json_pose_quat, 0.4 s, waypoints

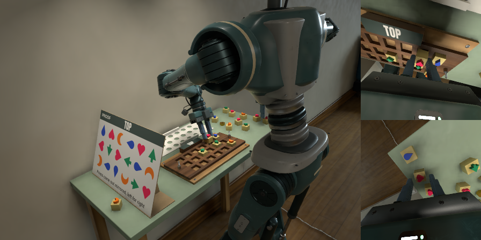R 279 -437 50, 1 0 -100, 32 95 0, 42. L 368 -71 57, -41 10 -91, -4 -100 -9, 28. Base. Camera -373 764 628, 68 -62 -40, -70 -71 -9
{"right": {"position": [0.279, -0.437, 0.050], "rotation": [0.003, 0.161, 0.987, -0.001], "gripper": 0.042}, "left": {"position": [0.368, -0.071, 0.057], "rotation": [0.047, -0.976, 0.010, 0.212], "gripper": 0.028}, "base": [0.000, 0.000, 0.000]}

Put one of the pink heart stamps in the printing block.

{"right": {"position": [0.278, -0.436, 0.028]}, "left": {"position": [0.367, -0.070, 0.043], "rotation": [0.048, -0.976, 0.010, 0.214], "gripper": 0.025}}
